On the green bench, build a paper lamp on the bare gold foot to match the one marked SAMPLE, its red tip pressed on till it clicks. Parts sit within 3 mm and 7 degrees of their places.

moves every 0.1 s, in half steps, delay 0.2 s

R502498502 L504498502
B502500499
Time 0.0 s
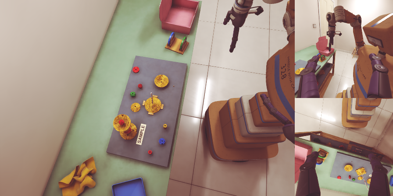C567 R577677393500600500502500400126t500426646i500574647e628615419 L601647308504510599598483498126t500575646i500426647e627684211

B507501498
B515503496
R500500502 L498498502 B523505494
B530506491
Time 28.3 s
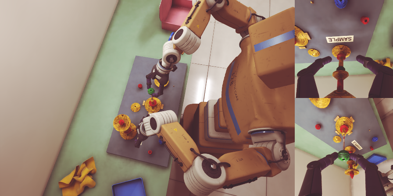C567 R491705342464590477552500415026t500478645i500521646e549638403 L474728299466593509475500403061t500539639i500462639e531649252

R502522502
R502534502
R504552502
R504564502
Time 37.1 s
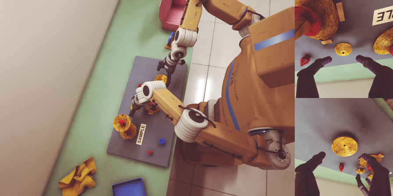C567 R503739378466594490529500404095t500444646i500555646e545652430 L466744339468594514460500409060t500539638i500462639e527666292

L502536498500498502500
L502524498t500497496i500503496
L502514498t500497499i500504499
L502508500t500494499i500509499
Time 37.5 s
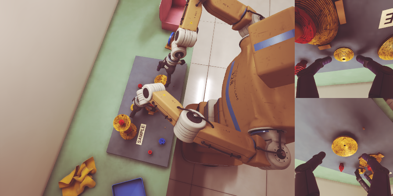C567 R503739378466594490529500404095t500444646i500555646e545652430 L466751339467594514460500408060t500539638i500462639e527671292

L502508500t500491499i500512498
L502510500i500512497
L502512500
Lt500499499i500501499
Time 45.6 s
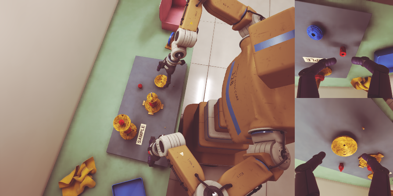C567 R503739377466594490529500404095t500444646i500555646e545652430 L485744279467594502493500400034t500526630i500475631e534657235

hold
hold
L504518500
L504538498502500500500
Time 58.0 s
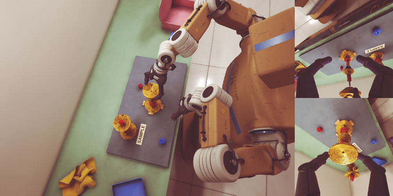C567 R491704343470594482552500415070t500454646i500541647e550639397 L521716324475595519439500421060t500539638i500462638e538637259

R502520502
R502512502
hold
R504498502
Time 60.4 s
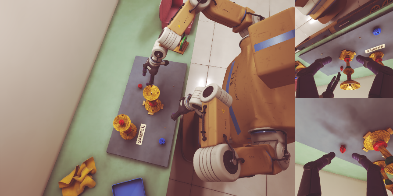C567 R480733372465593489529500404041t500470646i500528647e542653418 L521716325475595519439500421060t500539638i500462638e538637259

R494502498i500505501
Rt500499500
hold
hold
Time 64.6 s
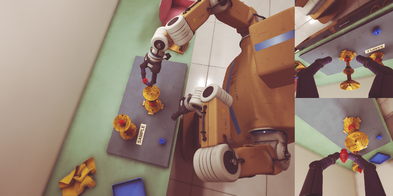C567 R486694350468593481551500414018t500482645i500517646e552635399 L521716324475595519439500421060t500539638i500462638e538637259

R510520492
hold
hold
hold
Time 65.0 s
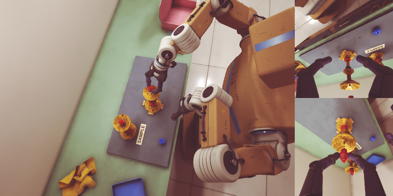C567 R491698343468593481552500415018t500482645i500517646e552636397 L521716324475595519439500421060t500539638i500462638e538637259

R502498502
R502500502
R502512502
R504524504
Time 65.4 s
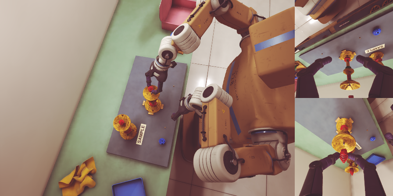C567 R491698343468593480552500415018t500482645i500517646e552636397 L521716324475595519439500421060t500539638i500462638e538637259

R504528504
R502524502
R502518502
R504516502
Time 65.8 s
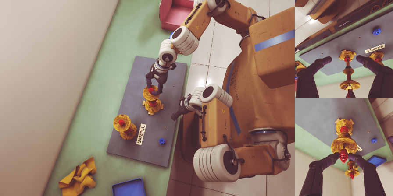C567 R491703343468593480552500415018t500482645i500517646e550638399 L521716324475595519439500421060t500539638i500462638e538637259

R504514502
R504514502
R502514502
R502514502
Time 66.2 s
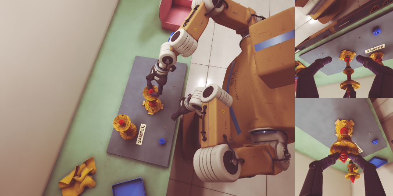C567 R491706343468593480552500415018t500482645i500517646e549640400 L521716324475595519439500421060t500539638i500462638e538637259

hold
hold
R502506502
R502500502
R502494502
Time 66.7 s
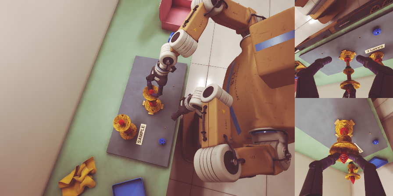C567 R491707343468593480552500415017t500483645i500517646e548640400 L521716324475595519439500421060t500539638i500462638e538637259

R502490502
R504490502
R504490500
hold
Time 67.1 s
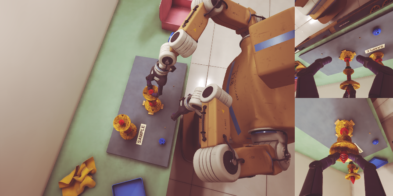C567 R491707343468593480552500415018t500483645i500517646e548640400 L521716324475595519439500421060t500539638i500462638e538637259

hold
R504496502
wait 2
R502502502
R502506502
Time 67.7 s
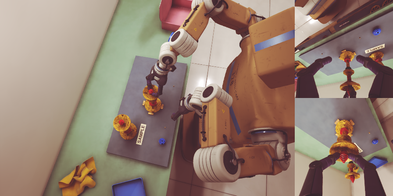C567 R491706343468593480552500415018t500483645i500517646e549640400 L521716324475595519439500421060t500539638i500462638e538637259

hold
Rt500511496i500484494
R504496502t500504499i500494498
R506494504t500499500i500501500
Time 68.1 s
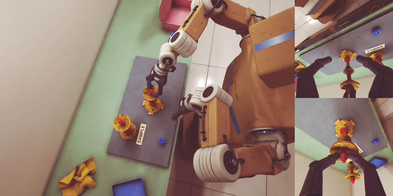C567 R491707343468593480552500415018t500483645i500517646e548640400 L521716324475595519439500421060t500539638i500462638e538637259

R514488508t500497500i500503500e508488508
R522478513t500500499i500500499
R537466521500502500500t500498500i500501500
R549456526502502498500t500487500i500513500
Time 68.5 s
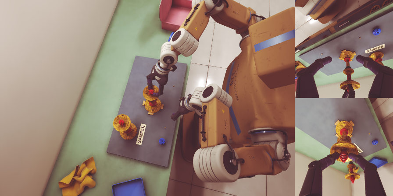C567 R493705344468593480552500415022t500480645i500519646e550638402 L521716324475595519439500421060t500539638i500462638e538637259

R559446532502504496500t500481501i500519501
R567444536502504494500
R567450536504504496500e541460533
R561460530504502496500i500504500e543464527
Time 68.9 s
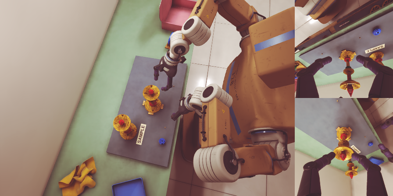C567 R504695350469593482550500413053t500464646i500534647e556631410 L521716324475595519439500421060t500539638i500462638e538637259

R549478522e529478523
R533496515
R516502507
hold
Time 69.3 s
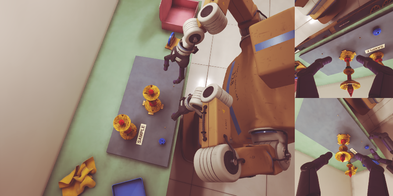C567 R514690355470594484549500413059t500462646i500537647e562626415 L521716325475595519439500421060t500539638i500462638e538637259

hold
hold
hold
hold
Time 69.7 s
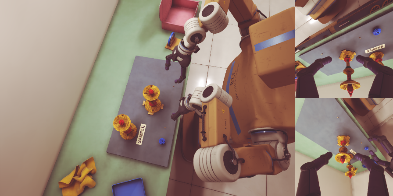C567 R515691356471594484549500413059t500462646i500537647e562626416 L521716324475595519439500421060t500539638i500462638e538637259

hold
hold
hold
hold
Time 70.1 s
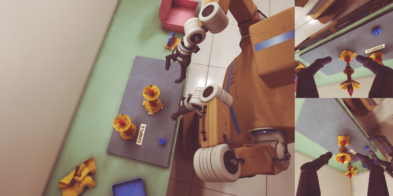C567 R515691356471594484549500413059t500462646i500537647e562626416 L521716325475595519439500421060t500539638i500462638e538637259

hold
hold
hold
hold
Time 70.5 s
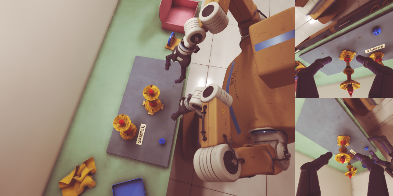C567 R515691356471594484549500413059t500462646i500537647e562626416 L521716325475595519439500421060t500539638i500462638e538637259

done
